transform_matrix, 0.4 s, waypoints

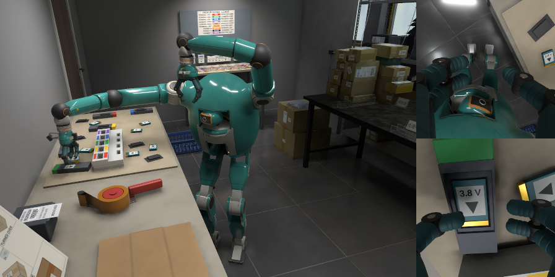R 574 -548 46, 1 -1 -100, -92 -39 -1, 42, tips 0 -30 130, 12 29 131, -12 29 131. L 370 -41 308, 0 0 -100, 0 -100 0, 38, tips 0 28 145, 12 -27 146, -12 -27 146. Base. Camera 1528 436 637, -87 -30 -38, -31 95 -3
right matrix: 0.391 -0.920 0.010 0.574 -0.920 -0.391 -0.006 -0.548 0.009 -0.007 -1.000 0.046; gripper: 0.042; thumb: 0.000 -0.030 0.130; index: 0.012 0.029 0.131; middle: -0.012 0.029 0.131
left matrix: 1.000 0.001 0.000 0.370 0.001 -1.000 -0.001 -0.041 0.000 0.001 -1.000 0.308; gripper: 0.038; thumb: 0.000 0.028 0.145; index: 0.012 -0.027 0.146; middle: -0.012 -0.027 0.146
base: 0.000 0.000 0.000

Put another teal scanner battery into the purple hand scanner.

right matrix: 0.244 -0.970 0.008 0.436 -0.970 -0.244 -0.002 -0.596 0.004 -0.008 -1.000 0.062; gripper: 0.044; thumb: 0.000 -0.031 0.130; index: 0.012 0.030 0.131; middle: -0.012 0.030 0.131
